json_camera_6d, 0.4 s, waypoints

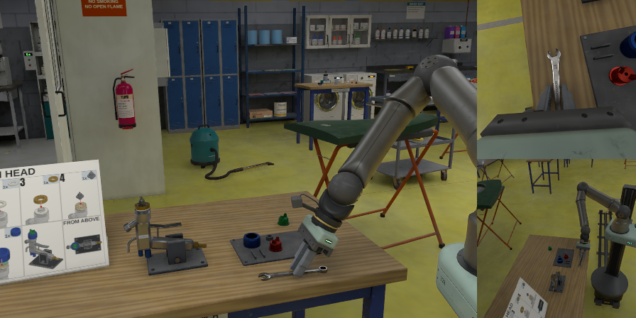R 141 262 1006, -48 87 15, -17 -25 95, 19. Base. Camera 1383, -2 -97 -26
{"arm": {"position": [0.141, 0.262, 1.006], "rotation": [-0.863, -0.430, -0.264, -0.165, -0.254, 0.953], "gripper": 0.019}, "base": [0.000, 0.000, 0.000]}

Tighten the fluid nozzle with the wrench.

{"arm": {"position": [0.139, 0.254, 1.005], "rotation": [-0.866, -0.431, -0.253, -0.151, -0.255, 0.955], "gripper": 0.000}, "base": [0.000, 0.000, 0.000]}
